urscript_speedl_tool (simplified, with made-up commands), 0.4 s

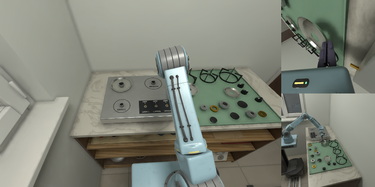R 272 612 622, 63 78 3, -77 63 -5, 1. Base. Camera 1542, 0 73 68, 100 0 0

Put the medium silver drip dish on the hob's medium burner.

speedl(in_tool([-0.040, 0.068, -0.196, 0.01, -0.12, -0.14]), a=5)
rq_move(255)
set_base([0.000, 0.000, 0.000])
